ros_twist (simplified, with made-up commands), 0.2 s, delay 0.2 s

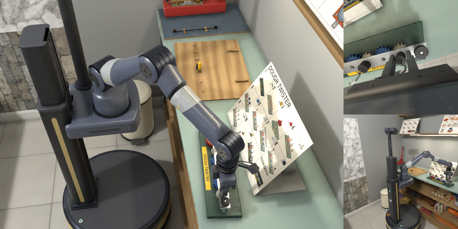R 434 -481 77, 0 0 -100, -9 -100 0, 28. Base. Camera 192 -1176 1162, 7 70 -71, 99 -12 -2

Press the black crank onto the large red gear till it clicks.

twist: {linear: {x: 0.002, y: -0.001, z: 0.046}, angular: {x: 0.00, y: 0.00, z: 0.00}}
gripper: {position: 0.035}
cmd_vel: {linear: {x: 0.000, y: 0.000}, angular: {z: 0.00}}
